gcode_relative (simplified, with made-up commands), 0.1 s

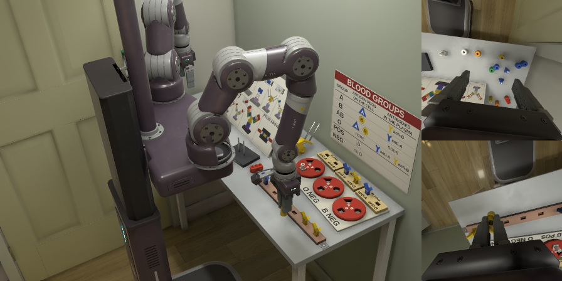R 262 -240 99, 0 0 -100, 2 100 0, 13. L 238 500 199, 0 0 -100, 0 100 0, 94. Base. Camera -316 -1201 1164, 28 76 -58, 91 -40 -8

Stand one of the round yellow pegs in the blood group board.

T1 G91 G1 X22.7 Y-6.0 Z-0.2 A0.0 B0.0 C0.0 S8.2
T2 G91 G1 X-0.3 Y0.2 Z0.0
